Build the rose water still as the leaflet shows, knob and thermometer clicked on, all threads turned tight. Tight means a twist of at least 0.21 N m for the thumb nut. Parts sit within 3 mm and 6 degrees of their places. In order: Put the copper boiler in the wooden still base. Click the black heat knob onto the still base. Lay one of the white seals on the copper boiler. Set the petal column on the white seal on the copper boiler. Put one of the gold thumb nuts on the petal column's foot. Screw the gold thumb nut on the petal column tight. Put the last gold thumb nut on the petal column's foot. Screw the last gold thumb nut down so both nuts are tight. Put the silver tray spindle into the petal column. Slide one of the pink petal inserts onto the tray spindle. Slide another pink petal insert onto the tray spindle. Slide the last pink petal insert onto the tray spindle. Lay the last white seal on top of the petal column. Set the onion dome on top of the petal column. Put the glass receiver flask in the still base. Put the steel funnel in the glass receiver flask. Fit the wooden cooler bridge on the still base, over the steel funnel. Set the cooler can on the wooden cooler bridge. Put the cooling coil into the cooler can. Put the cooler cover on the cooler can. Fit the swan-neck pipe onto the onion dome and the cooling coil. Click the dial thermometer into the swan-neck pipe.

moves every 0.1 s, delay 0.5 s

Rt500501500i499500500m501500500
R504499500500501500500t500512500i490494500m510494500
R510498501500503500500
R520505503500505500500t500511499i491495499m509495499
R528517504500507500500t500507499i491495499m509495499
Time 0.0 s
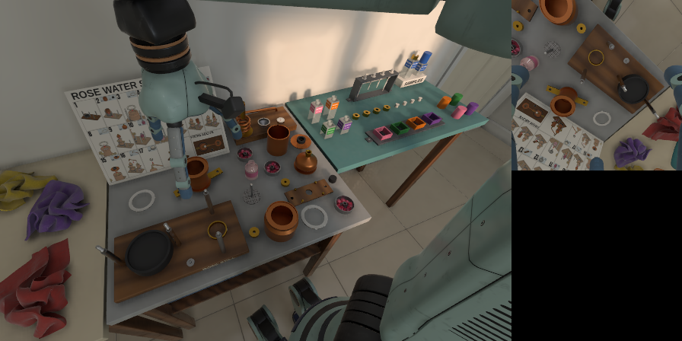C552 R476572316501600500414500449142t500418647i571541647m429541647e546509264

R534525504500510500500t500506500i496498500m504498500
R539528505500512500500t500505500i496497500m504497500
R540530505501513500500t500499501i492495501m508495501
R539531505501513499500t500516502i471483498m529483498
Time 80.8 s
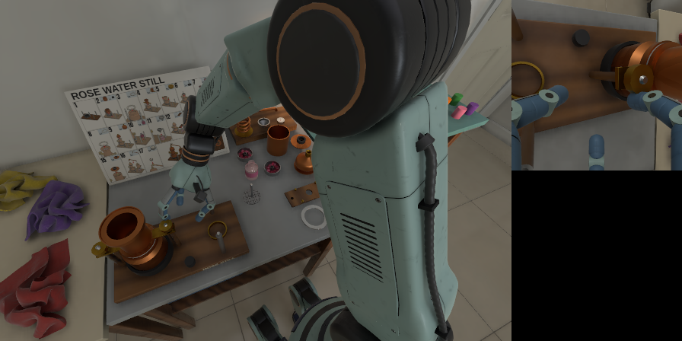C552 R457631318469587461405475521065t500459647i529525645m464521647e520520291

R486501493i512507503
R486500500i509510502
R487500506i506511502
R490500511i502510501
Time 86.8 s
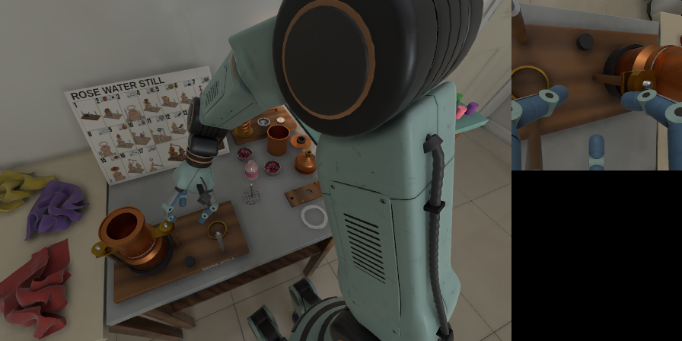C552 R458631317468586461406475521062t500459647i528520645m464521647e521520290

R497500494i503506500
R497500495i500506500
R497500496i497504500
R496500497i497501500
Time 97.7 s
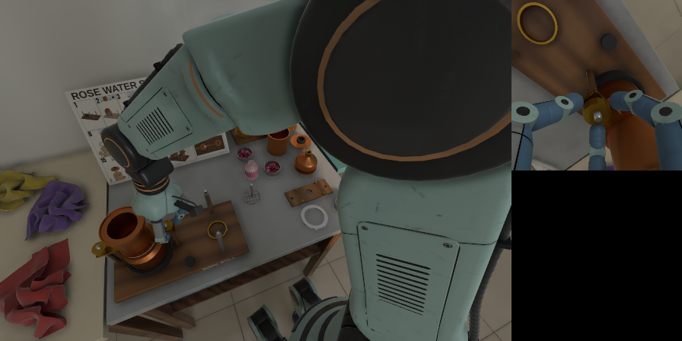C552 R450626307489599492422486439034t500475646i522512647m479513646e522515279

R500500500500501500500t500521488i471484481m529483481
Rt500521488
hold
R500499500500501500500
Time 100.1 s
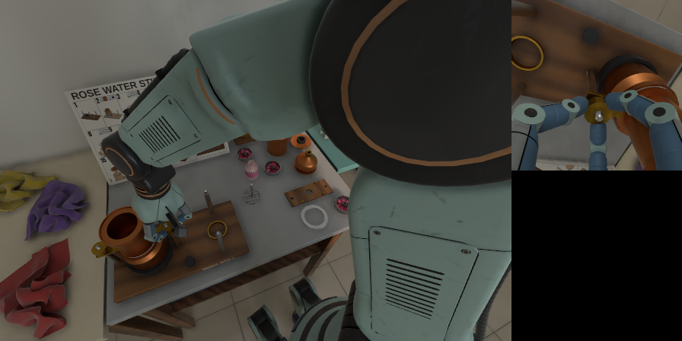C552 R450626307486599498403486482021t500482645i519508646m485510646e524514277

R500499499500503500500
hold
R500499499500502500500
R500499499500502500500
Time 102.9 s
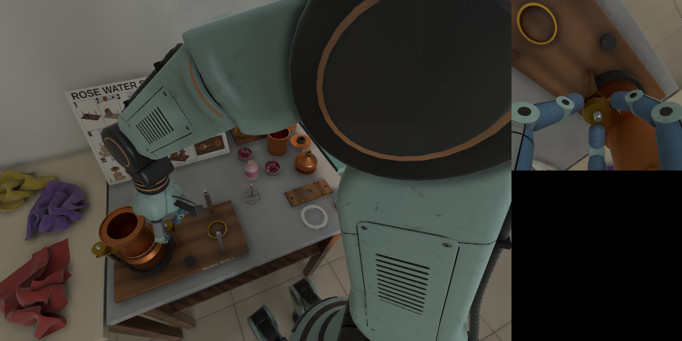C552 R450626307489599491422486439033t500476646i522512647m479512646e522515279

Rt500506498i492495497m507496497
R500500500500501500500t500518491i478487486m521487487
Rt500528484i468482475m532481476
hold
Rt500527484i467482474m533481475
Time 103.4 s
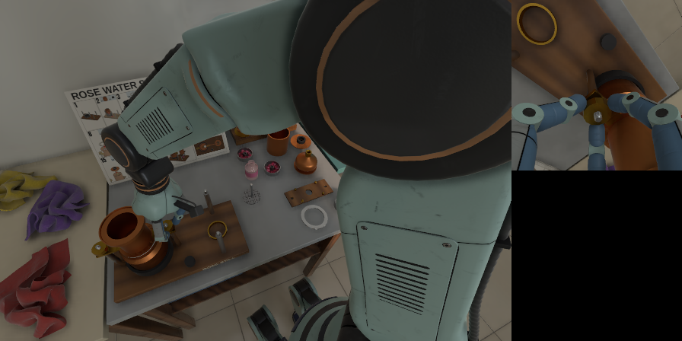C552 R450626307489599491422486439027t500479647i518511647m481511647e522515279

R500499500500501500500t500528483i466481472m535480472
R499499500500502500500
R499499500500506500500m535479472
R500499500500510500500i465482472
R500499500500514500500
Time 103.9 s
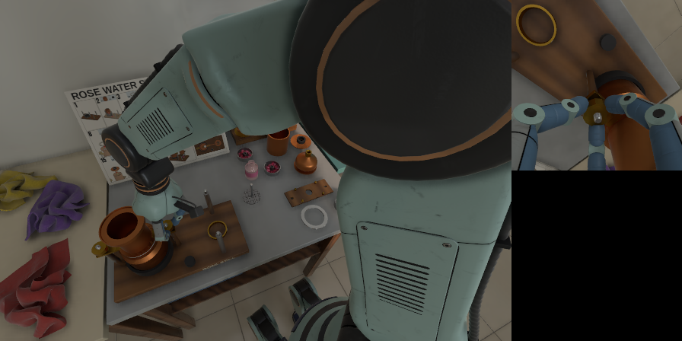C552 R450626307489599491421486440022t500482645i516509646m483510646e522515279

R500499500500516500500
R500499500500516501500i463485471m532477472
R500499500500516501500
R500499499500516500500i461488471m530474472
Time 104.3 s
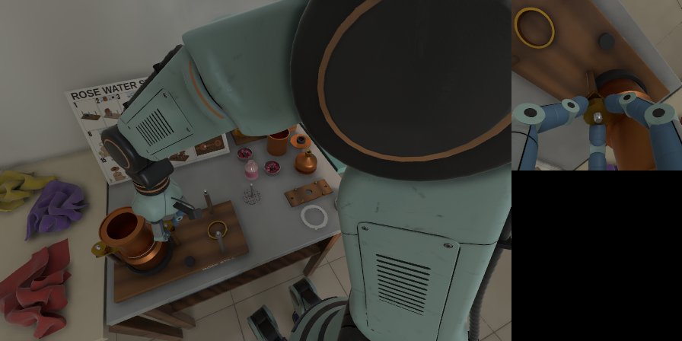C552 R450626307488599493416486447021t500482645i517507646m484511646e522515278

R500499500500514500500
R500499500500510501500i460491472m528471472
R500499500500507501500
R500499500500505500500i460493472m528469471
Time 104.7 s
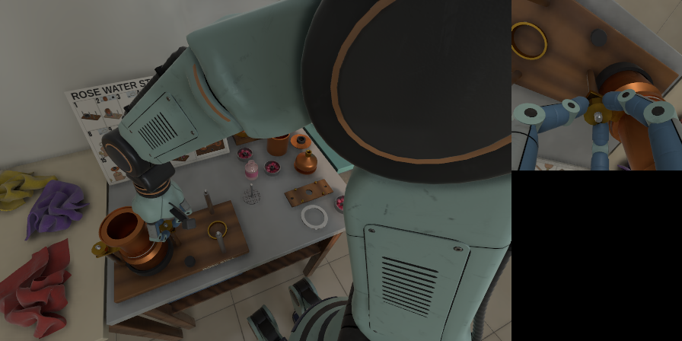C552 R450626307487599495407486466021t500483645i519504646m486513645e523515278

R500499500500504500500
R500499500500504501500i459494472m528468470
R500499500500505501500
R500499500500504500500i459494472m527468471
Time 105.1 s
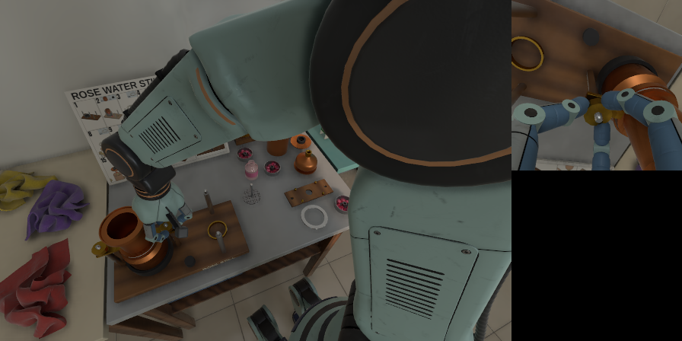C552 R450626307486599498402486483021t500483645i518504645m487514645e524514277

R500500500500499500500
Rt501526484i459495473m528468471
hold
hold
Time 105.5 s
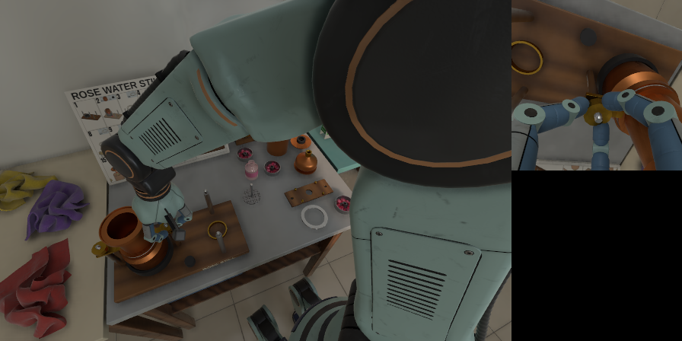C552 R450626307486599498402486487021t500483645i518505645m486514645e524514277

Rt501526484i460495472m529468470
Rt501520489i467493479m526475477
R500500501500502500500t500507497i489497495m509491495
R500500501500503500500t500499500i501500500m500501500
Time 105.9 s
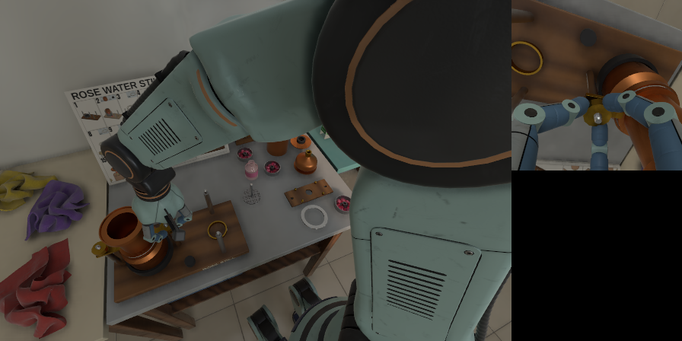C552 R450626307486599498402486486021t500483645i517506645m484513646e524514277

Rt500497500i502502500m498501500
R500499500t500495500i503503500m495502500
R501492500t500492500i504506500m493500500
R502484501500499500500t500494501i505507500m494500500
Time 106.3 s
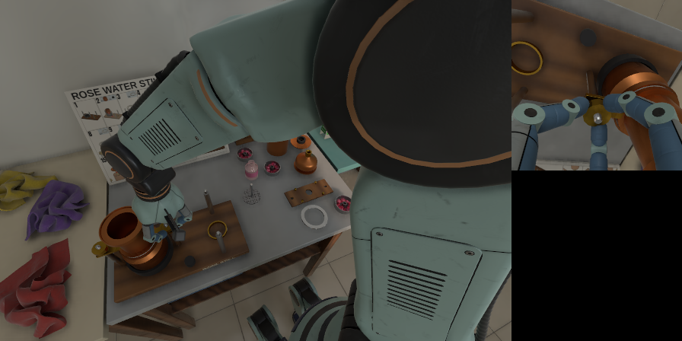C552 R450626307486599499402486487022t500483645i517506646m484513646e524514277

R508474503t500496501i503505500m496499500
R511466504i501502501
R503463501500503498500
R490466496500507496500
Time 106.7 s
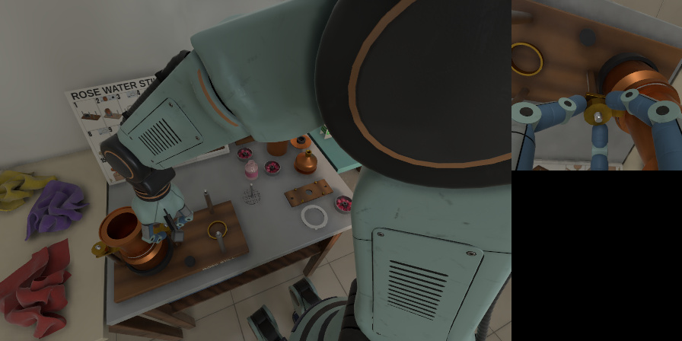C552 R450625307486599499402486489029t500478645i521508646m481515646e524514277

R472475490501511495500
R459484485501513494500
R451492482501515493500
R449496481502516493500
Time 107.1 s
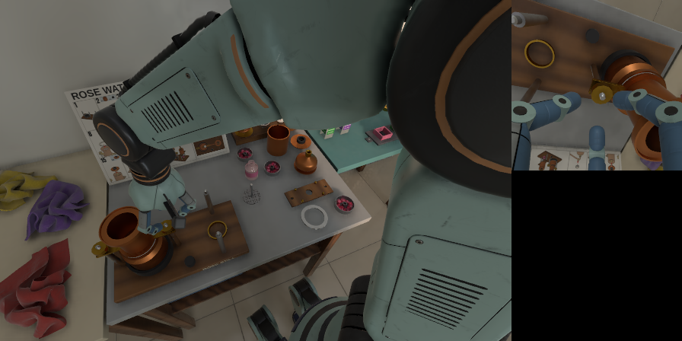C552 R453611308487599499401487490039t500473646i524514647m476514646e531512273

R449499481503516493500
R451503482503516494500
R458514485503514495500
R468526488503512496500
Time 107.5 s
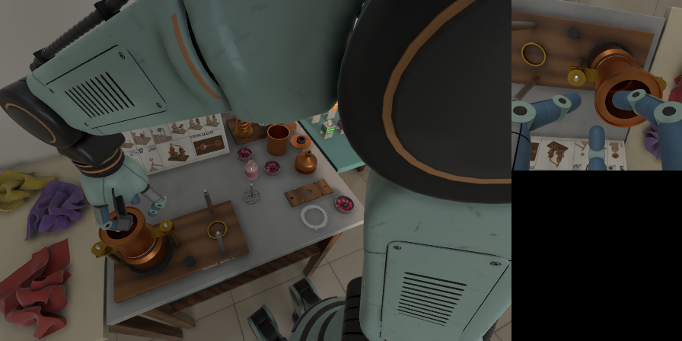C552 R440603304494600502400494505039t500473646i524513647m476514646e525513274

R485534494502509498500
R499536500501505499500
R506531503501502500500
R507525503
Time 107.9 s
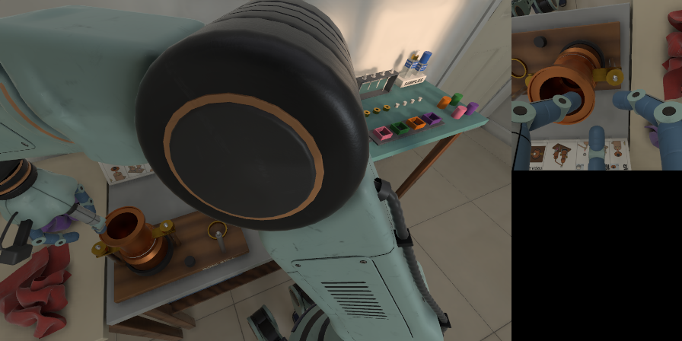C552 R417605295507599507405505531039t500473646i524513647m476514646e497526275

R505519502
R502514501
R500508500
hold
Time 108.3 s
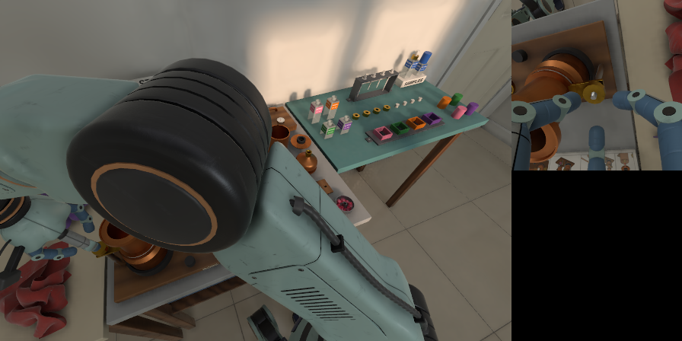C552 R415619294511599508408507539039t500473646i524513647m476514646e490531276

hold
hold
R500499499t500504501i495498500m504498501
hold
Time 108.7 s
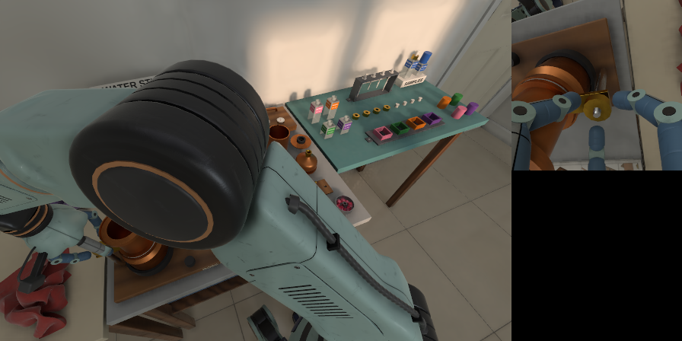C552 R416626295511599508408507539039t500473646i524513647m476514646e490532276

R500500499t500505500i495497500m504498500
Rt500506500i495497500m505497500
Rt500506500i495497500m505497500
Rt500501500i495497500m505497500
R500500500500501500500t500507497i492495496m508495496
Rt500519490i477487485m522487486
